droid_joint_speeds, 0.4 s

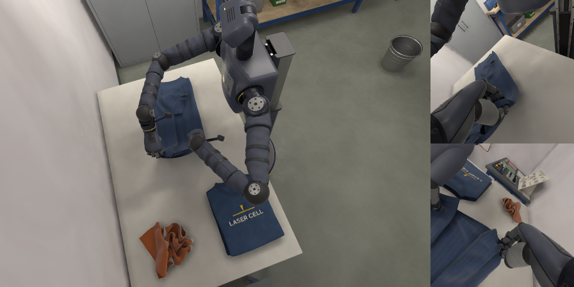R joints 76 5 -82 75 87 -58 -21, 515 152 956, 1 0 -100, 6 100 0, 0, tips 14 51 119, 19 59 126, 4 57 125, -13 51 121, -28 54 109. L joints 80 73 -95 136 98 -53 -37, 313 170 954, 1 4 -100, 6 100 4, 1, tips 18 -44 122, 23 -60 126, 4 -60 125, -13 -55 122, -28 -55 109. Torso joints 720. Base. Camera 362 736 2113, -9 -42 -90, -96 28 -4

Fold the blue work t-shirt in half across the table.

[0.08, 0.37, 0.14, 0.39, 0.10, -0.14, 0.03, 1.00, 0.000, 0.000, 0.000, 0.000, 0.000, 0.000, 0.000, 0.000, 0.000, 0.000, 0.000, 0.000, 0.000, 0.000, 0.000, 0.23, -0.47, 0.16, 0.13, -0.14, -0.19, 0.78, 1.00, 0.000, 0.000, 0.000, 0.000, 0.000, 0.000, 0.000, 0.000, 0.000, 0.000, 0.000, 0.000, 0.000, 0.000, 0.000, -0.001, 0.000, 0.000, 0.000]
